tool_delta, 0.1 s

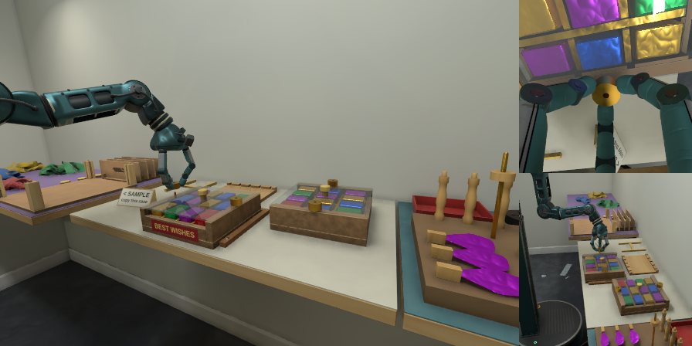R -248 159 659, -1 100 0, -93 -1 -37, 24, tips 0 -20 152, 18 10 152, -18 10 152. Base. Camera 261, -1 21 98, 100 4 0

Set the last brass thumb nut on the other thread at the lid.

R499500501500501500485t500510496i487493494m512492494
